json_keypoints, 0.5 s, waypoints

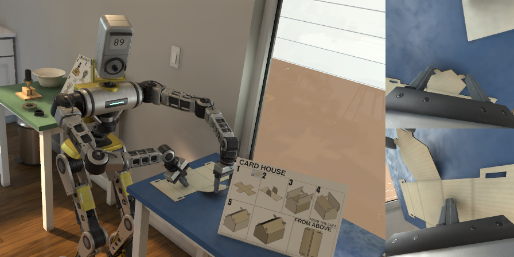R 433 163 799, 14 54 -83, 10 -84 -53, 0. L 584 242 834, 0 0 -100, -2 -100 0, 78. Base. Camera 1525 -984 1747, -63 67 -39, 69 72 11
{"right": {"points": [416.9, 98.1, 898.5, 432.3, 171.1, 804.0, 434.3, 154.2, 793.4]}, "left": {"points": [584.4, 242.4, 954.1, 583.0, 193.3, 834.1, 585.5, 291.7, 834.1]}, "base": [0.0, 0.0, 0.000]}

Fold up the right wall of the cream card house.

{"right": {"points": [417.3, 97.8, 897.1, 432.8, 170.4, 802.3, 434.9, 153.5, 791.8]}, "left": {"points": [578.7, 242.8, 967.6, 576.8, 194.6, 847.6, 579.7, 290.8, 847.6]}}
